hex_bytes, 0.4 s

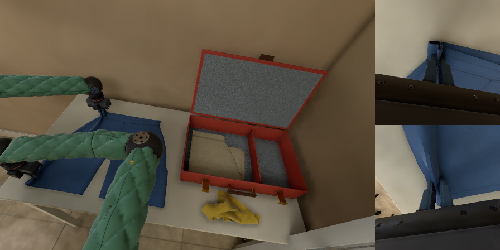R -569 785 306, 0 100 0, 99 0 -12, 11. L -402 783 689, 0 100 0, 99 0 -11, 6. Base. Camera 799, 9 76 64, 99 -12 0

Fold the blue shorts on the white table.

7FA805806800800800F218048007FE7FB803812FFF800800800
